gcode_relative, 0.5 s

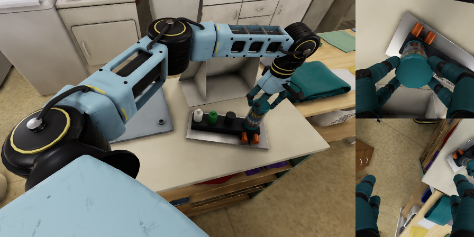R 541 -180 488, 0 0 -100, 0 100 0, 112, tips 19 -66 131, 19 66 131, -19 66 131, -19 -66 131. L 585 142 168, 0 0 -100, -92 38 0, 40, tips 19 27 130, 19 -29 131, -19 -29 131, -19 28 131. Base. Head 46 52. Camera 107 54 600, 42 44 -79, 72 -69 0

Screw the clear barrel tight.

T1 G91 G1 X-0.2 Y0.3 Z-0.1
T2 G91 G1 X0.0 Y0.0 Z0.0 A0.0 B0.0 C0.0 S57.1
T2 M100 (thumb) 0.7 31.9 7.9
T2 M100 (index) -1.0 -44.9 15.1
T2 M100 (middle) -1.0 -43.9 14.1
T2 M100 (ring) -1.0 42.8 14.2
